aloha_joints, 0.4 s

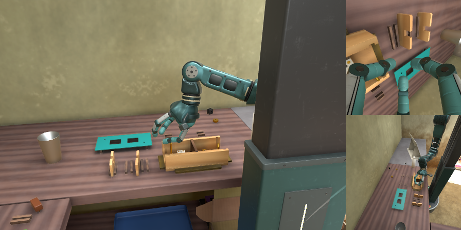R joints -63 -13 120 14 -104 11, 189 303 116, 22 64 -74, 56 54 63, 30, tips 0 -23 153, 20 12 153, -20 11 152. Torso joints 837. Base. Camera -621 358 534, 91 -11 -39, -13 -99 -3
[-1.102, -0.229, 2.086, 0.247, -1.810, 0.198, 0.20, 0.000, -0.023, 0.153, 0.020, 0.012, 0.153, -0.020, 0.011, 0.152, 0.837, 0.000, 0.000, 0.000]

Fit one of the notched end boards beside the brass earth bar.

[-1.290, -0.139, 2.023, -0.090, -1.855, -0.142, 0.20, 0.000, -0.023, 0.153, 0.020, 0.011, 0.153, -0.021, 0.011, 0.153, 0.837, 0.000, 0.000, 0.000]
